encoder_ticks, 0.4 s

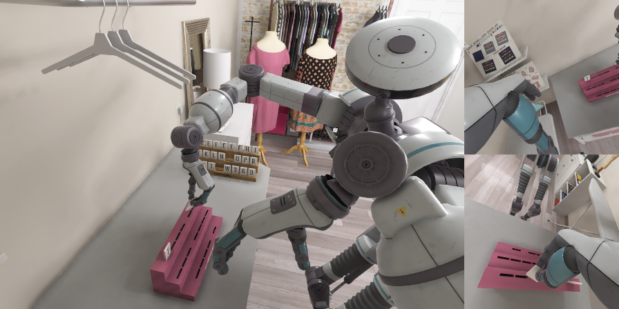R joints 124 41 -110 104 112 -67 -95, 658 -109 222, 34 -6 -94, -79 53 -32, 1, tips 21 46 153, 30 68 155, 6 67 155. L joints 33 79 30 140 84 -97 44, 459 380 495, -1 0 -100, -100 1 1, 119, tips 21 14 152, 30 -130 154, 6 -130 154. Torso joints 459. Base. Camera 529 699 894, -1 -87 -50, -100 -2 5
3455,2510,799,3229,3323,1284,971,1,21,46,153,30,68,155,6,67,155,2421,2947,2389,3645,3009,939,2553,119,21,14,152,30,-130,154,6,-130,154,459,0,0,2048

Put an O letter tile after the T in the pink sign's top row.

3425,2365,826,3143,3317,1276,865,0,22,60,148,29,60,152,6,61,152,2419,2944,2390,3646,3008,938,2553,119,21,13,152,30,-130,154,6,-130,154,460,0,0,2048
